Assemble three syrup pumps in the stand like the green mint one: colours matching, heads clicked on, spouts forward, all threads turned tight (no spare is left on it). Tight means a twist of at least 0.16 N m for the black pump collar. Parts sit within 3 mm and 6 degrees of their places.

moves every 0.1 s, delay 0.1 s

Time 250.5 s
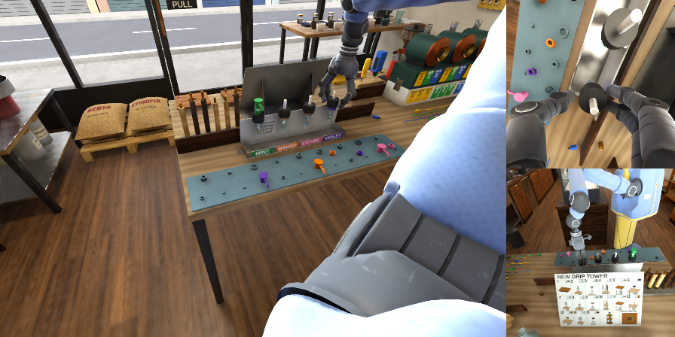C542 R587603467497600501434497575052t500462677i515536678m485536678e624495362

R501498499501448500500e479481505
R500498499500448500500
R500498500500447500500
R500498501501446500500
R500498500501445500500
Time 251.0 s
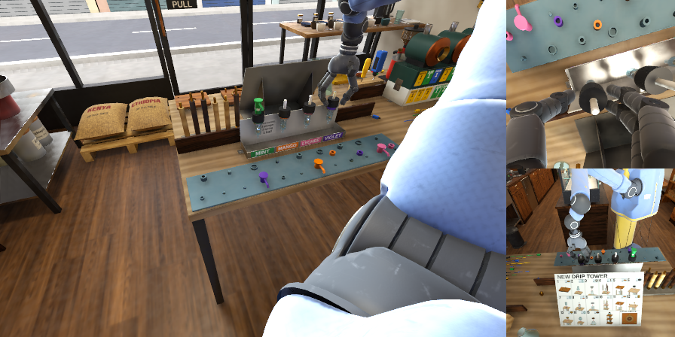C542 R587603468497600498401496490052t500462677i515536678m485537678e613483363

R499498499501445500500
R498497499501444500500e466481507
R498497499501443500500
R498498499501443500500
R499498499501444500500
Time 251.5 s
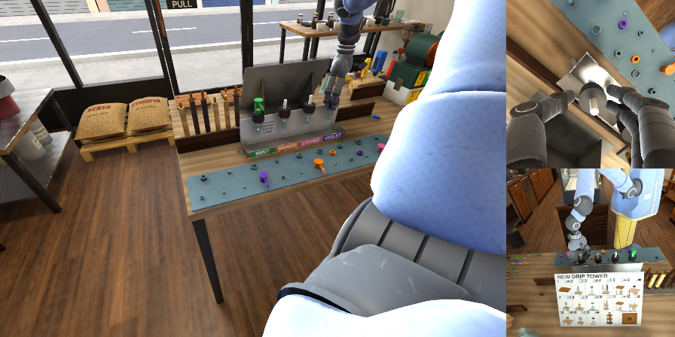C542 R587602469500600496456496410052t500462677i515536678m485537678e597470364

R499498498501443500500
R499498498500443500500
R498498498500443500500
R498498498501444500500
R499498497501444500500
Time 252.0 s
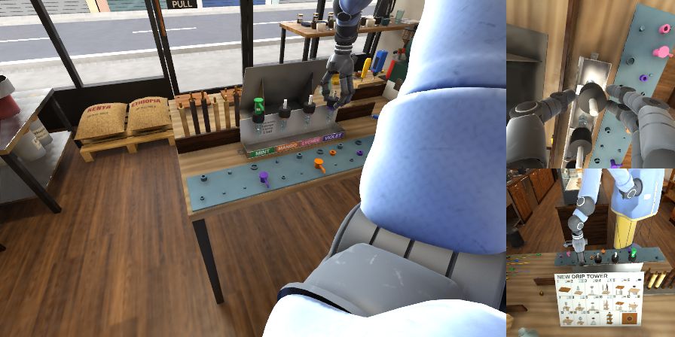C542 R586603469504600497554495416052t500462677i515536678m485537678e580461365

R500498496501443500500
R500498496501443501500
R500498497500444501500
R500498497500443500500
R500498497501446500500
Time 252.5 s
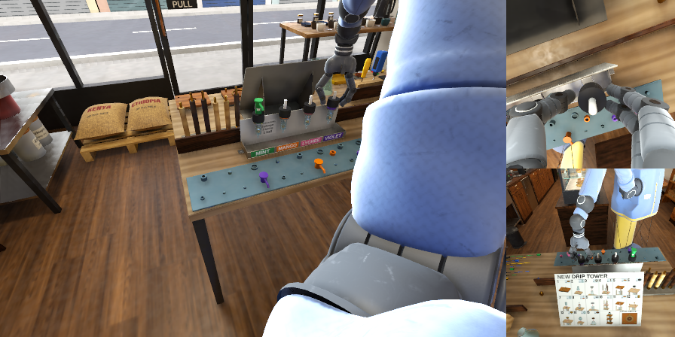C542 R586603468504600501600496504052t500462677i515536678m485537678e566456364

R501498497501448500500e493502505
R502498497501449500500e504504504
R502498497500450501500e507505504
R501498497500457500500e504506505
R500498498500476500500
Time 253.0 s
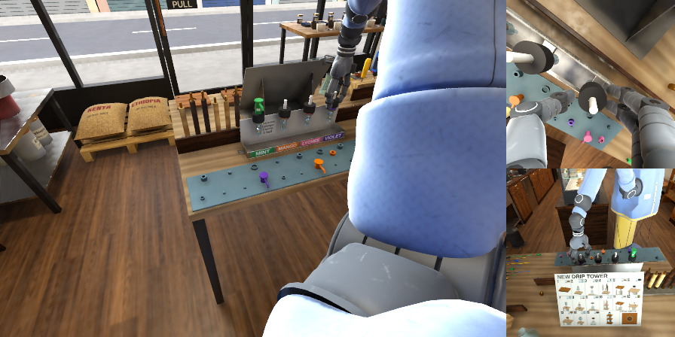C542 R586603467501600504556496582052t500462677i515536678m485537678e560454364

R500498498500492500500
hold
hold
hold
R500498499500501500500t500503500i500498500m500498500
R499498499500502500500t500505500i500496500m500495500
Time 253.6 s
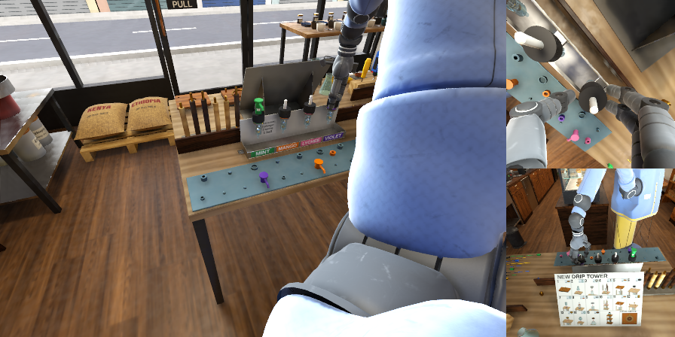C542 R586603467500600504545496589052t500462677i515536678m485536678e560454364

Rt500505500i500496500
R500499498500502500500t500505500i500496500m500495500
R500498498500502500500t500505500i500496500m500496500
R500498499501506500500t500505500i500496500m500495500
R499498499500524500500t500502500i500501500m500501500
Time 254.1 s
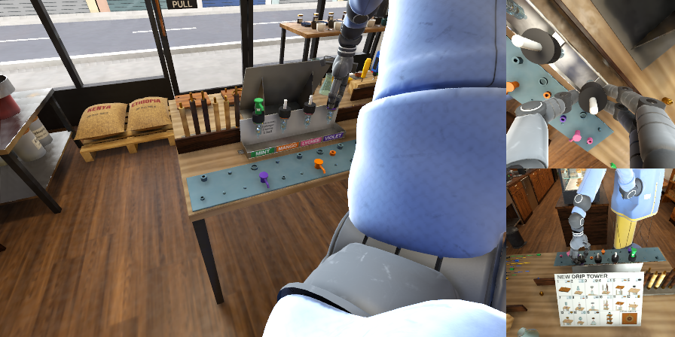C542 R586603467500600504548497588039t500469677i515531678m485531678e561454364

R499498499500544500500t500504498i500498499m500497499
R499499500500554500500t500509497i500494498m500494498
R499498500500557500500t500512496i500491498m500490497
R499498501500557500500m500492498
R499498501500557500500
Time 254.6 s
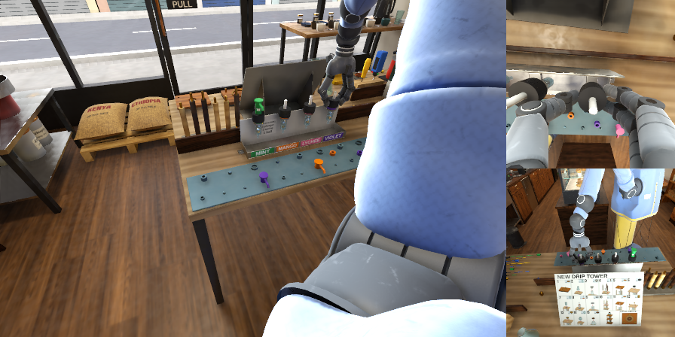C542 R586603468503600502597497523037t500470676i515530677m485529677e570456363

R500497501500557500500
R501498501500557500500
R501498501500557500500
R502498501500556500500
R502498501499557500500
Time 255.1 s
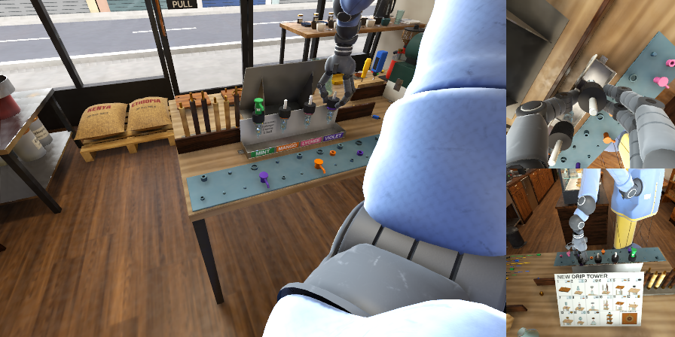C542 R586603468503600499570497429037t500471676i515530677m485529677e585462363

R502498500499557500500
R503498500500557500500
R503498499500556500500
R503498499500558500500
R503498498499558500500
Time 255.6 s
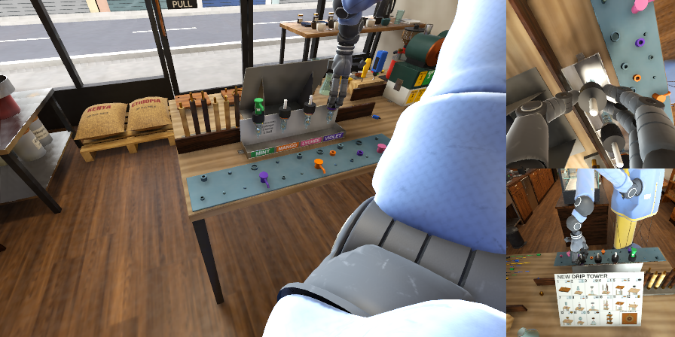C542 R586603469500600496475496403037t500471676i515530677m485530678e600473364

R503498498499557500500
R502498497499556500500
R502498497500556500500
R502498497500555500500
R501498496499554500500
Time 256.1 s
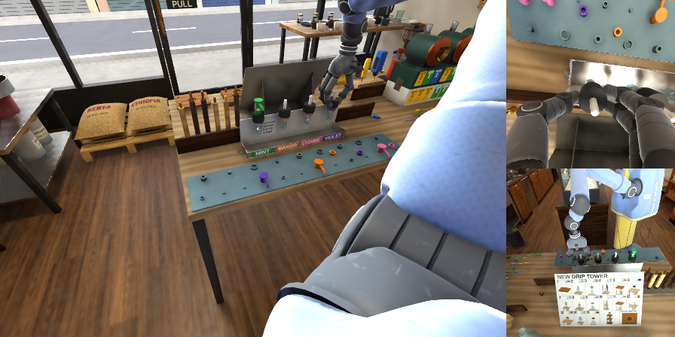C542 R587603468496600498404496471036t500471676i515531678m485530678e616486364

R501498496499552500500
R500498497499552500500e513523503
R500498497500551500500
R499497497500551500500
R499498497499550500500
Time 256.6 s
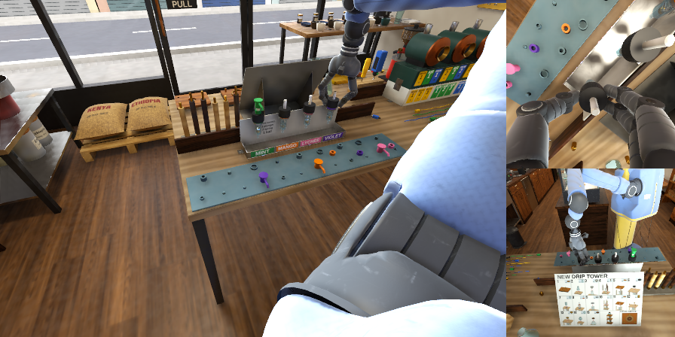C542 R587603467496600502420496560036t500472676i515531678m485530678e626498363

R499498498499550500500
R498498498499550500500
R498498498500549500500
R499498498500547500500e498503504
R499498499500545500500e493493503
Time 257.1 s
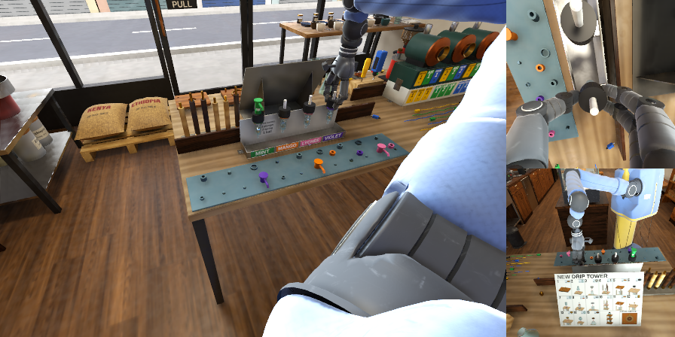C542 R586604467498600504498496600036t500471676i515530678m485530678e631508364

R499497499500538500500
R499497499500521500500
hold
hold
Rt500509497i500493498e497498502
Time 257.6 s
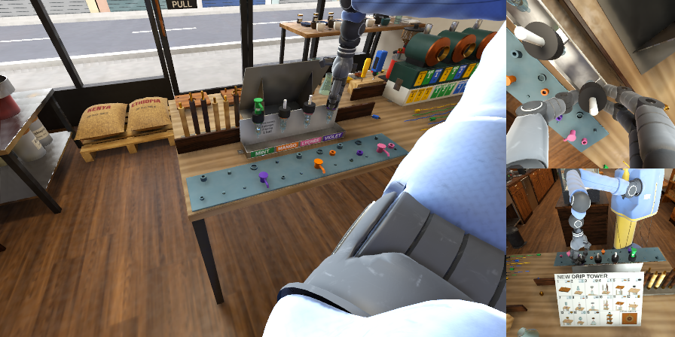C542 R586603467500600504540496592036t500471676i515530678m485530678e630507364

R501498499500498500500t500504499i500497499m500497499e495492501
R501497499500497500500t500499500i500501500m500501500e494490500
R501497499500494500500t500499500i500502500m500502500e494491500
R501498498501477500500t500498500i500503500m500504500
R502498498501459500500t500497500i500504500m500505500e493486499
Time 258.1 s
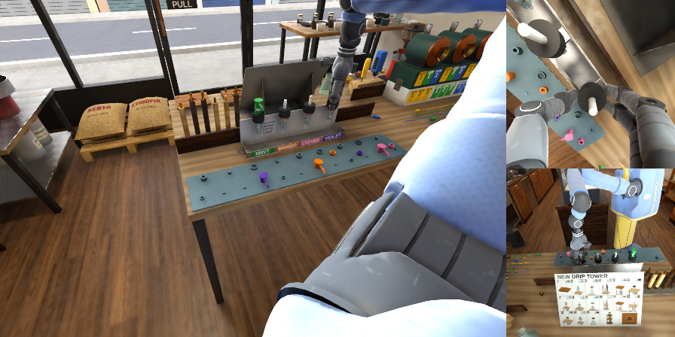C542 R586603467500600504533496594041t500468676i515532678m485531678e628502363

R501498498500450500500t500494500i500504500
R501498499500448500500m500503500
R501499499501448500500
R502498499501448500500e485483502
R501497499500448500500
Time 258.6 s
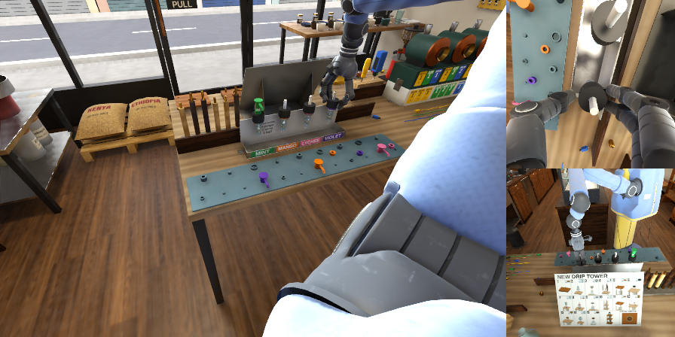C542 R587604467497600502446496584051t500462676i515536678m485536678e624493362

R500497500500449500500
R500498500501448500500
R501499500501447500500e475481506
R501498500501447500500
R500497500501450500500
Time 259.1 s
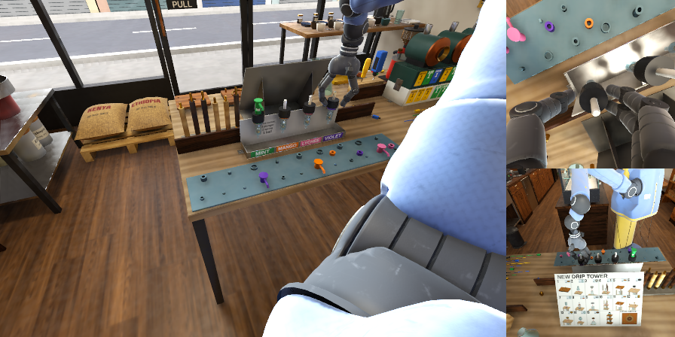C542 R587604468496600498400496505052t500462676i515536678m485536678e613482362

R499498499501455500500e480492508
R499498499500454500500
R500498500500449500500
R498498500501445500500
R498498499501443500500
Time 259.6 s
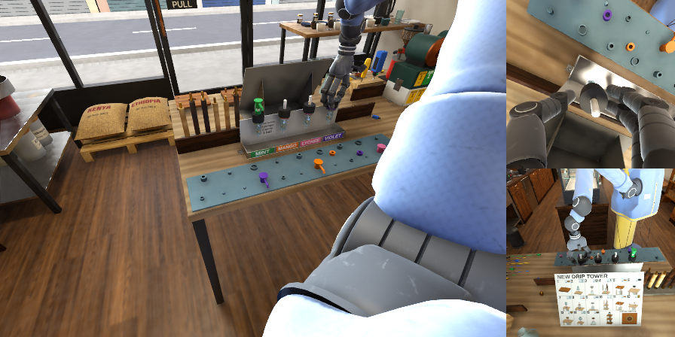C542 R587604469499600496434496425052t500462676i515536678m485536678e600472364

R498497498501444500500
R498497498501443500500
R499498498501443500500
R499498498501444500500
R499498497501444500500
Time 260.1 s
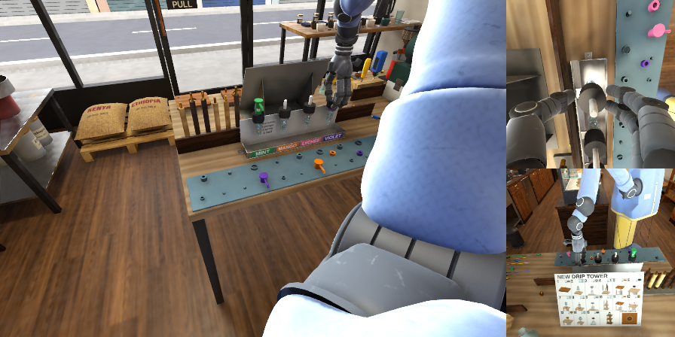C542 R586604469503600497530496405052t500462676i515536678m485536678e583463365

R499498497501443500500
R499498497500443500500e468495506
R499498497500443500500
R499498497501446500500
R500498497501448501500
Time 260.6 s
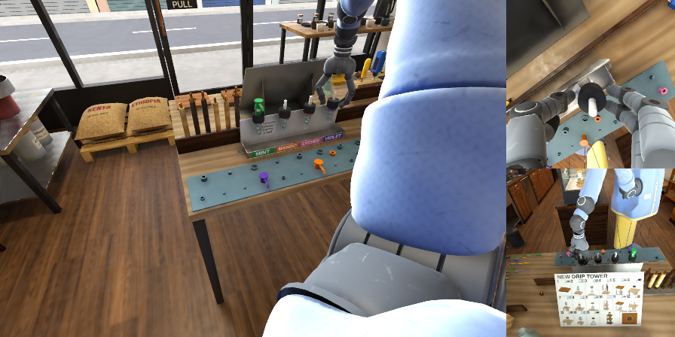C542 R586604468505600500597496477052t500462676i515536678m485536678e566457365

R501498497500450501500e488504505
R501498497500450500500e498505504
R501498497501451500500e505504503
R501498497501450500500e506504503
R501498497500449500500e505505505
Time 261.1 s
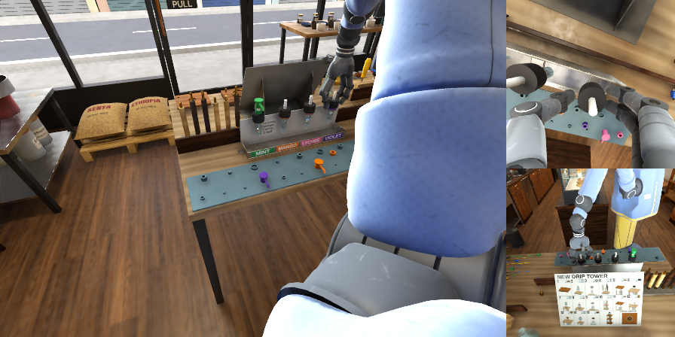C542 R586603467502600504578496563052t500462676i515536678m485536678e559455365

R501498498500464500500
R501498499500483500500
hold
hold
R500498498500502500500t500501500i500499500m500499500
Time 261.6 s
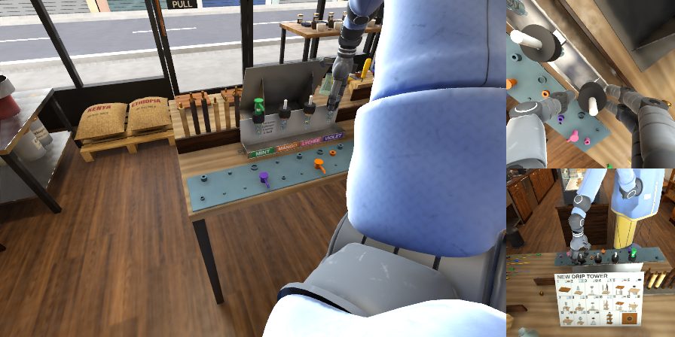C542 R587604467501600504544496590052t500462676i515536678m485536678e559455365

Rt500505500i500496500m500496500
R499498498500502500500
R499498499500502500500t500505500i500496500m500496500
R500498499500502500500t500505500i500496500m500496500
R500498499500505500500t500505500i500496500m500496500
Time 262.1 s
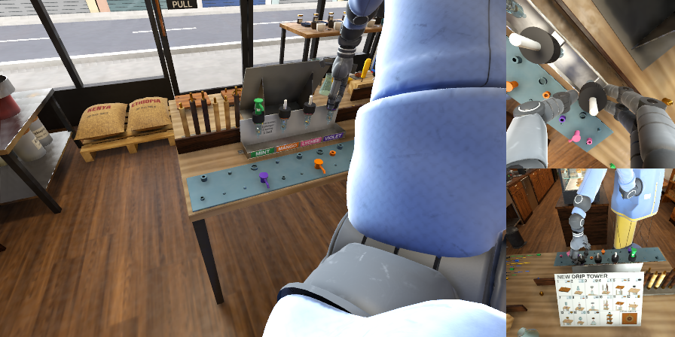C542 R586604467501600504547496588042t500467676i515532678m485532678e559455365

R500498499500524500500t500501500i500501500m500496500
R499498499500545500500t500502499i500499500m500499500
R499499499500555500500t500507498i500495499m500497499
R499499500500557500500t500512496i500492498m500494498
R499498501500557500500t500513496i500491498m500493498
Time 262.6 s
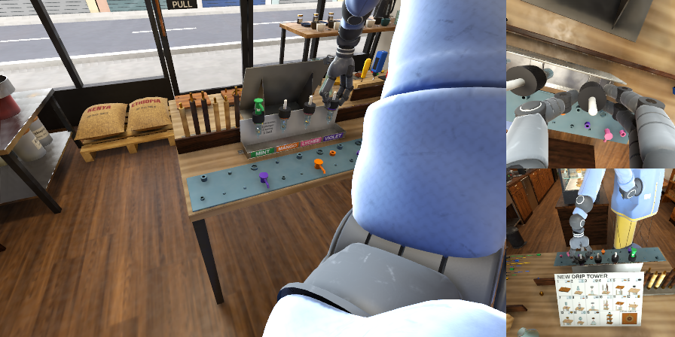C542 R586604467502600503590497543038t500469676i515531678m485529677e566455364

R499498501500557500500
R500498502500557500500t500512497m500493499
R501498502500556499500
R502498502500556499500
R502498502500557500500
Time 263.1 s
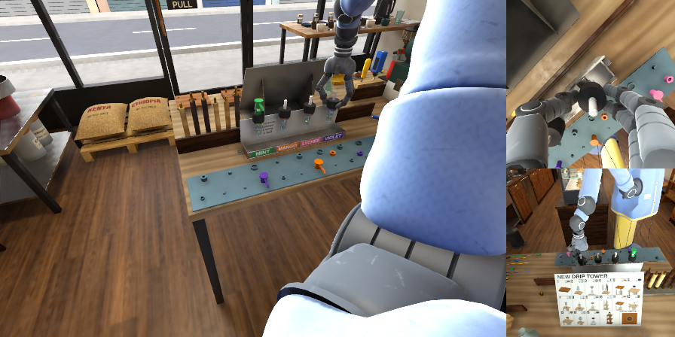C542 R586604468504600499583496445037t500470676i515530678m485529678e580460364

R503498501500558500500
R503498501500557500500
R503498500500557500500
R504498499500557500500
R504498499499557500500
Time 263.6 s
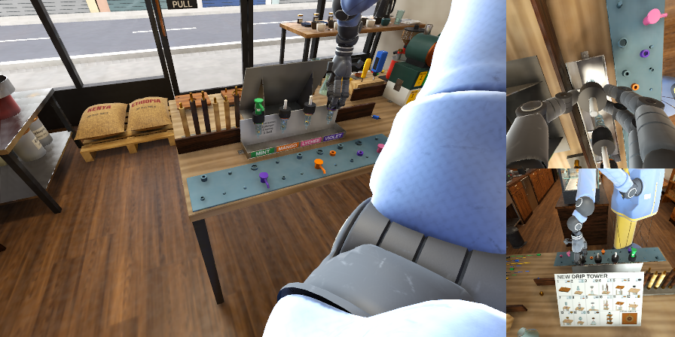C542 R586604469501600496495497400037t500470676i515531678m485529678e596470365

R504498498499557500500
R504498498499557499500
R503498497500557499500
R503498496500556500500
R503498496500555500500
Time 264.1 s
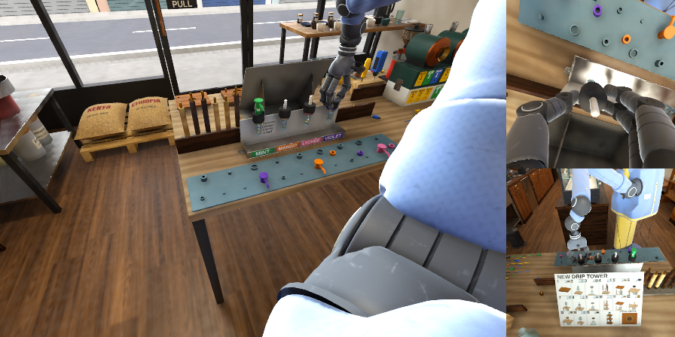C542 R587604468497600498412496452037t500471676i515531678m485530678e612483364

R502498496499554500500
R501498496499553500500t500510497i500490497m500490497
R500498496499552500500
R500498496499552500500
R500498496499551500500e510522503
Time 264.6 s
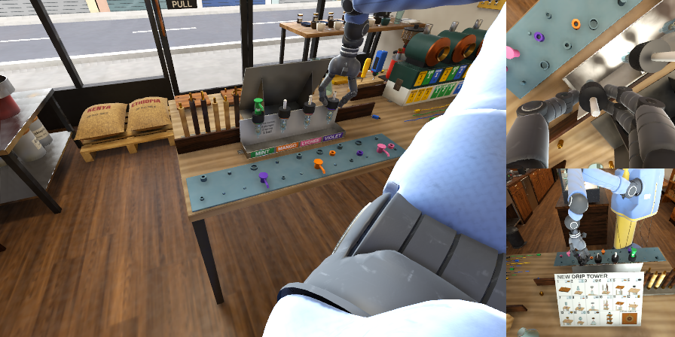C542 R587604467496600501411496545037t500471676i515531678m485530678e624497363

R499498497500550500500e508519503
R499498497500549500500
R499498498500550500500
R499498498500550500500
R498498498500547500500e500512506
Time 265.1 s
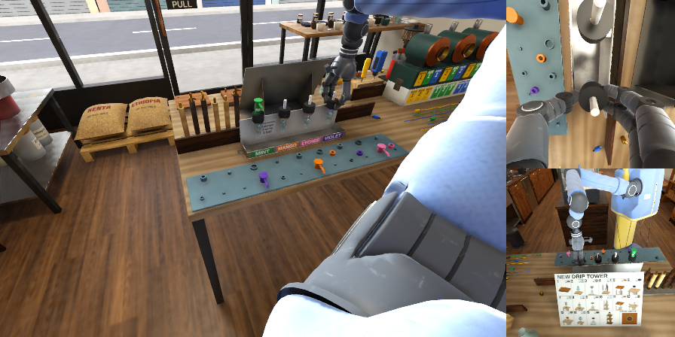C542 R586604467498600504481496598037t500471676i515531678m485529678e630506363

R498498499500545500500e494498505
R499498499500538500500
R499497499500521500500e496500504
hold
hold
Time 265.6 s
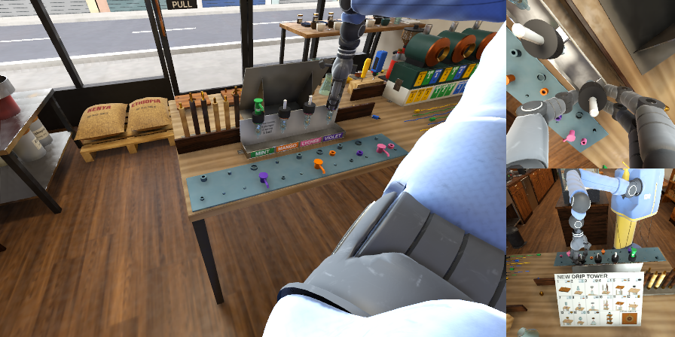C542 R586605467501600504540496592037t500471676i515531678m485529678e630507364

hold
Rt500507498i500495499m500495499e497498501
Rt500501500i500499500m500499500e495494501
R500497499501498500500t500499500i500501500m500501500e494491501
R501498499501493500500t500498500i500503500m500503500e494490500
R501498499500477500500t500497500i500504500m500504500
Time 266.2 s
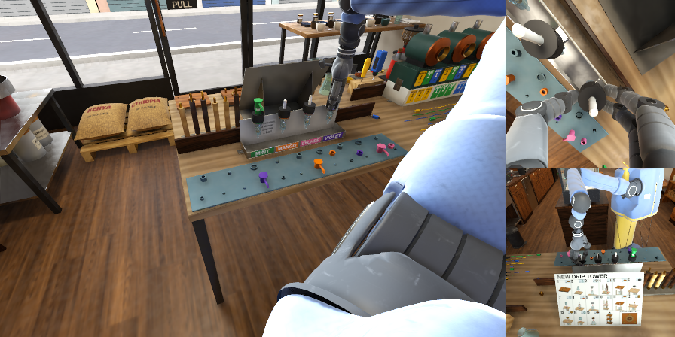C542 R586604467501600504539496592039t500469677i515531678m485530678e628504364

R501498498500460500500t500494500i500505500m500505500
R501498498500450500500i500503500m500504500e492486499
R502498498501449500500m500503500
R502498499501448500500
R501498499500449500500e484483503
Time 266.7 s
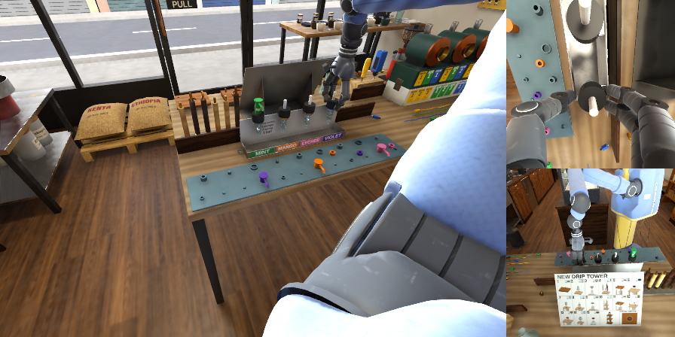C542 R587604467498600503473496596051t500462677i515536678m485535678e625495362

R501498500500453500500
R500498500500456500500e486490505
R501498499501456500500
R501498500501453500500
R500498500500450500500
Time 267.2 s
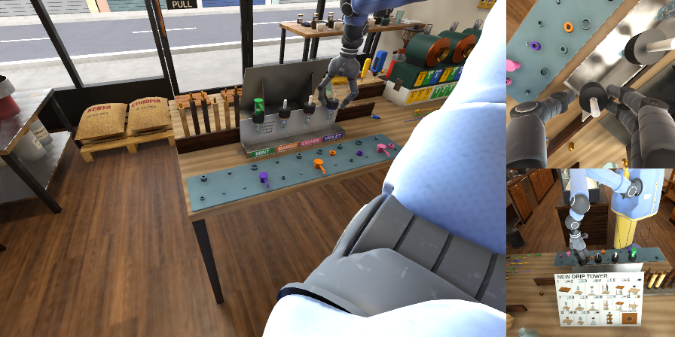C542 R587604468496600500409497542052t500462677i515536678m485536678e618487362

R499498500500449500500
R499498500501449500500
R500498499501448500500
R500497499501449500500
R499497500501449500500e467484507
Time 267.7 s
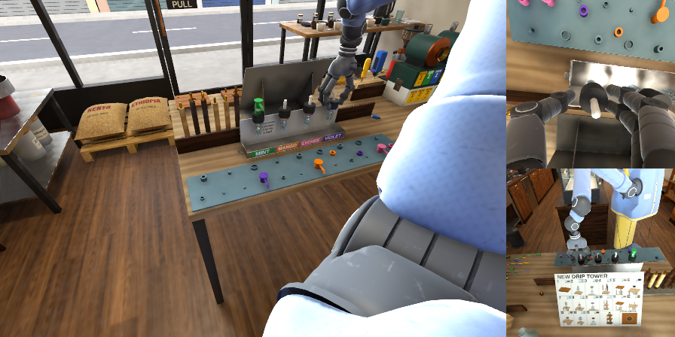C542 R587605468497600497412496453052t500462677i515536678m485536678e605476364

R499498499500460500500
R499498498500480500500
hold
hold
Rt500505500i500496500m500496500
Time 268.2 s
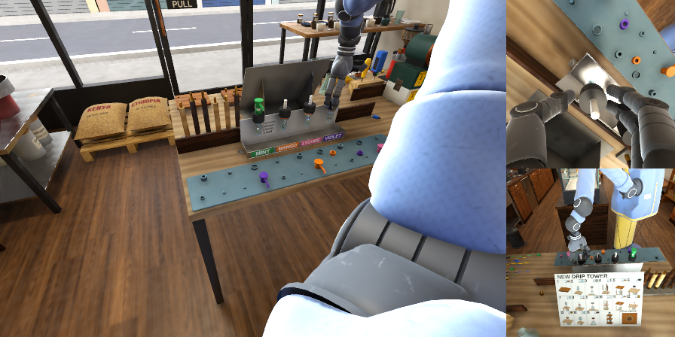C542 R587604469499600496449496414052t500462677i515536678m485536678e595469365

Ri500495500m500495500
R499498499500502500500t500505500m500495500
Rt500505500i500495500m500501500
R501498499500502500500t500505500i500495500m500501500
R501498498501506500500t500505500i500501500
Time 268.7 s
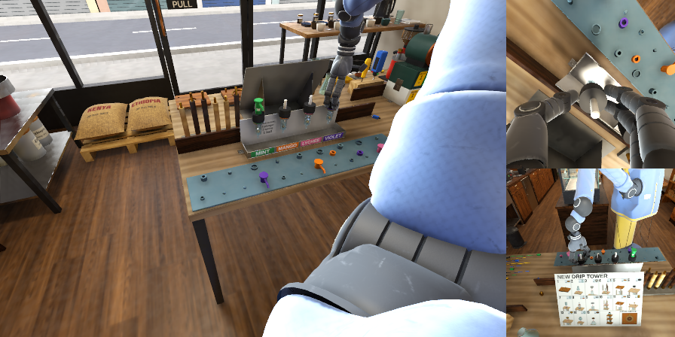C542 R587604469499600496447496415042t500468677i515532678m485533678e596470365

R501499498500523500500t500506500i500501500
R501499498500542500500t500503499i500497499m500497499
R501499497500552500500t500507497i500492498m500494498
R501499497500554500500t500510496i500488497m500490498
R500498497499553500500
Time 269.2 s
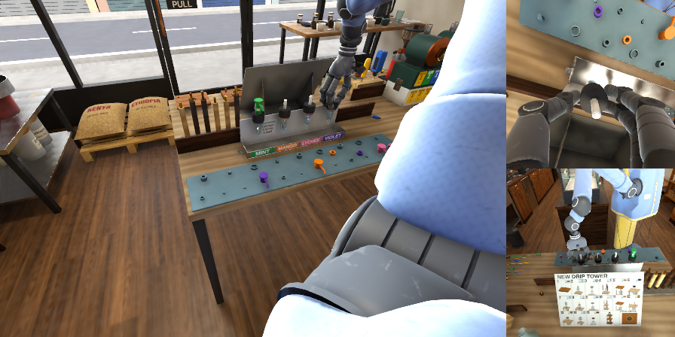C542 R587604468497600497412496452038t500472677i515532678m485533678e605476363

R500498497499554500500t500510497e524527503
R500498498500554500500
R500498498500554500500
R500498498500553500500e518526503
R499498499500550500500
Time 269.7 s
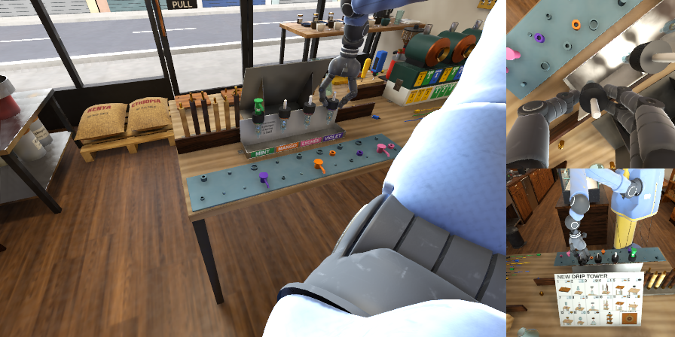C542 R587605467496600501411496546036t500472676i515531678m485532678e620489362

R499498499500544500500e507516504
R500498499500535500500e498503503
R500498498500523500500
R499498498500514500500i500491498m500496499e497501504
R501499499500507500500
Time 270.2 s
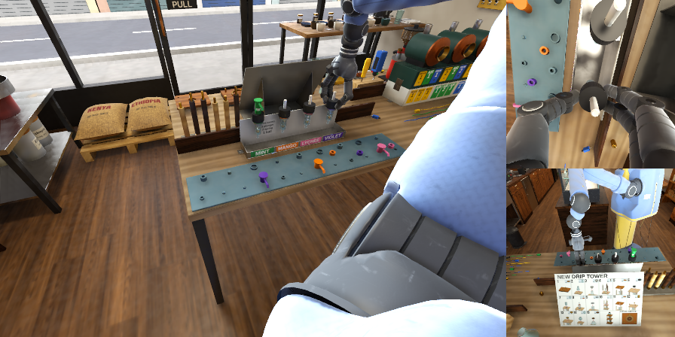C542 R587604467497600503459496591036t500472676i515530678m485530678e624493361

hold
hold
R501498500t500509497i500493498m500495499
Rt500504499i500497500m500498500
R501498499t500499500i500501500m500501500
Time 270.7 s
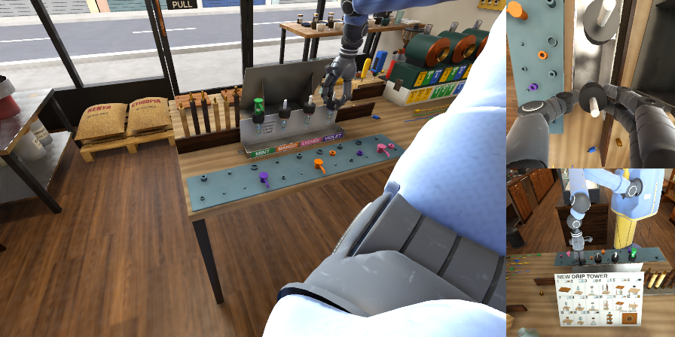C542 R587604467497600503465496593036t500472676i515530678m485531678e624493362

Rt500498500i500502500m500502500
R501498499t500497500i500503500m500504500
Rt500496500i500503500m500505500
Rt500494500i500504500m500503500
Ri500503500m500501500
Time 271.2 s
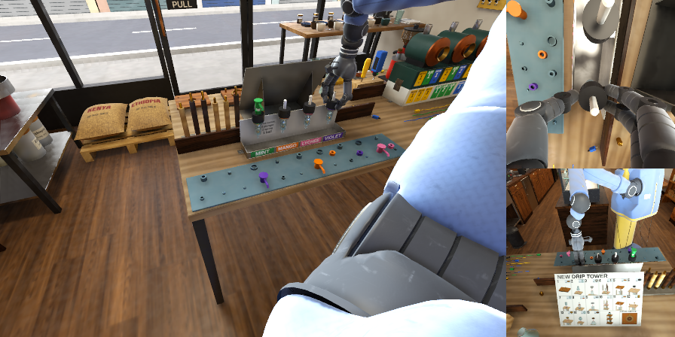C542 R587604467497600503465496594044t500467677i515534678m485534678e624492361

Ri500501500
Ri500499500
Rt500505500i500495500m500495500
R499499498500501500500
R498499498500502500500t500505500i500495500m500495500
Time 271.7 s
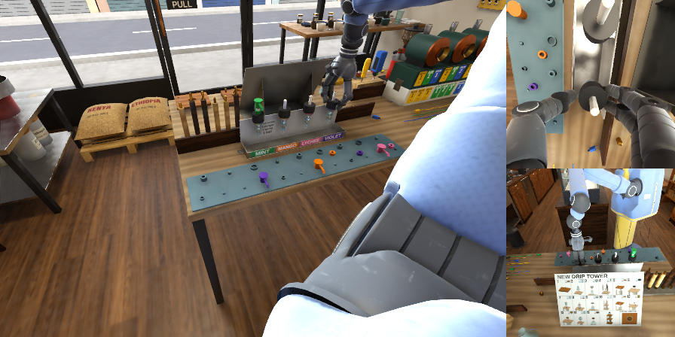C542 R587604467497600503465496594045t500465677i515534678m485533678e624492361

R499499498500502500500t500505500i500495500m500496500
R500498499500502500500t500505500i500495500m500496500
R500498498500502500500t500502500i500498500m500499500
R499498498500513500500t500506498i500495499m500495499
R499499498500532500500t500511496i500491497m500492498
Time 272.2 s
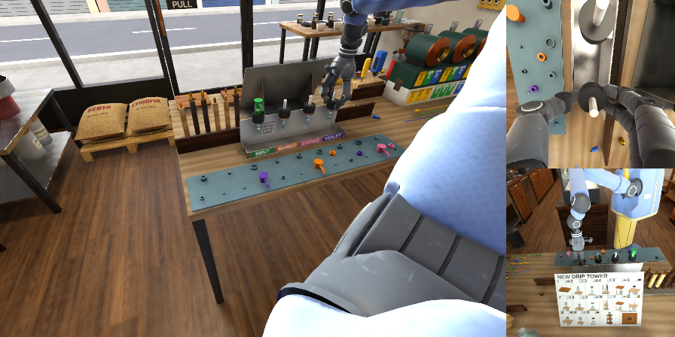C542 R586604467498600503470496595039t500469677i515531679m485530678e624493362

R499499498500542500500t500513496i500490497m500490497e504514505
R499498499500539500500t500513496i500490497m500489497e496501504
R500498499500528500500
R500498499500518500500i500492498
R501499499500510500500t500513496
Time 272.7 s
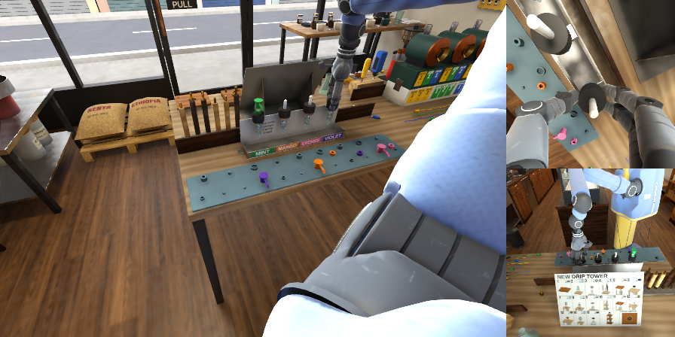C542 R586604467500600504528496596036t500470676i515528677m485530678e625495362

R502499498500505500500e498502503
hold
hold
R502498498t500510497i500495499m500490498
R502497498t500504499i500498499m500496499
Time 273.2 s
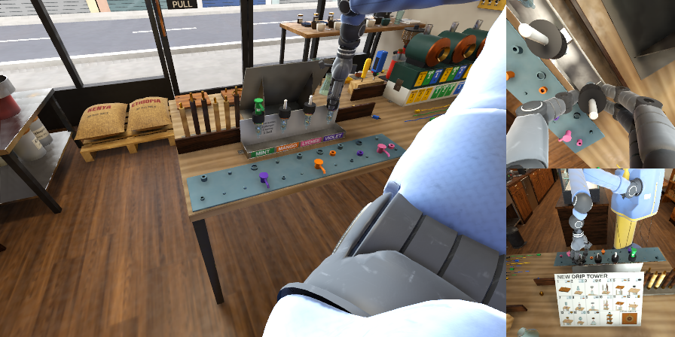C542 R586604467500600504533497594036t500471676i515527677m485531678e625495362

Rt500499500i500501500m500501500
Rt500498500i500502500m500502500
Rt500497500i500502500m500503500
Rt500497500i500503500m500504500
Rt500495500i500505500m500503500
Rt500497500
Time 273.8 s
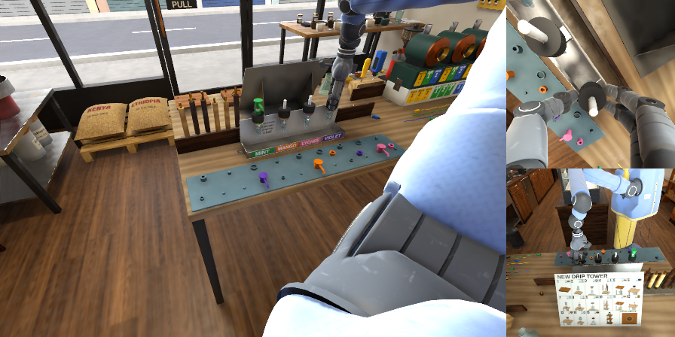C542 R586604467500600504534497594044t500467677i515532678m485534678e625495362

Rt500498500
hold
R500494498e496498502
R500488498e490486499
R500482498e487481498
